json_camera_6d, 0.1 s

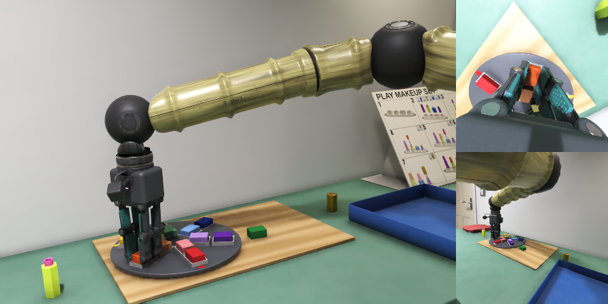R -154 171 806, 5 98 19, -84 -6 54, 24. Camera 371, -5 -98 -20
{"arm": {"position": [-0.154, 0.171, 0.806], "rotation": [-0.540, 0.193, -0.819, -0.840, -0.061, 0.540], "gripper": 0.024}}

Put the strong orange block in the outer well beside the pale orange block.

{"arm": {"position": [-0.154, 0.175, 0.807], "rotation": [-0.540, 0.198, -0.818, -0.840, -0.067, 0.538], "gripper": 0.034}}
